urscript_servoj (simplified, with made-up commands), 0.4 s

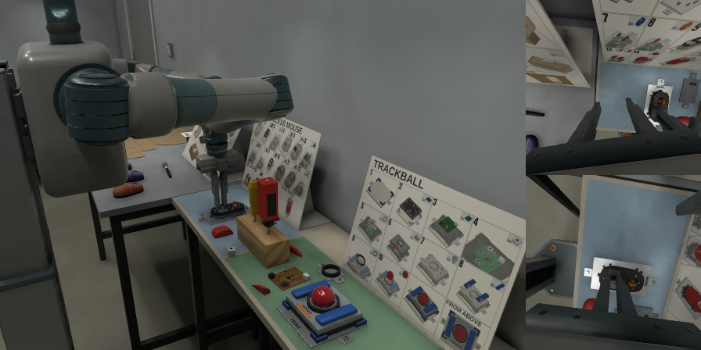R joints 85 -16 -114 84 87 -67 11, 446 217 49, 0 0 -100, 100 0 0, 13. L joints 72 66 -84 117 -101 85 65, 503 380 133, 0 0 -100, 23 -97 0, 59. Torso joints 775. Base. Camera -13 -1050 656, 41 84 -36, 89 -45 -3
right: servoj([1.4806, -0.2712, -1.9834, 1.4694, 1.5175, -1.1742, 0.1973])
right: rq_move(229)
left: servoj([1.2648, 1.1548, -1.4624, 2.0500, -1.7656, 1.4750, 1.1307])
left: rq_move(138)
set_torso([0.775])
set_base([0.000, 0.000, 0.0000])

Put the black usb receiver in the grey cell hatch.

right: servoj([1.4738, -0.2711, -1.9854, 1.4667, 1.5106, -1.1738, 0.1978])
right: rq_move(237)
set_base([0.000, 0.000, 0.0003])
